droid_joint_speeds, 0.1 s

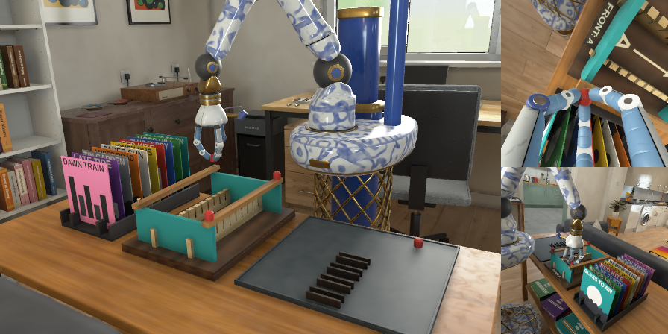R joints 56 25 14 125 -11 31 -34, 327 -253 163, 0 0 -100, 100 1 0, 14, tips 0 -15 146, 14 8 146, -13 8 146. Torso joints 541. Base. Camera 1284 512 502, -79 -53 -30, -54 84 -4

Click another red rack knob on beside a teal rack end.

[-0.04, 0.12, -0.04, -0.05, -0.04, -0.08, 0.03, 1.00, 0.000, 0.000, 0.000, 0.000, 0.000, 0.000, 0.000, 0.000, 0.000, 0.000, 0.000, 0.000, 0.00]
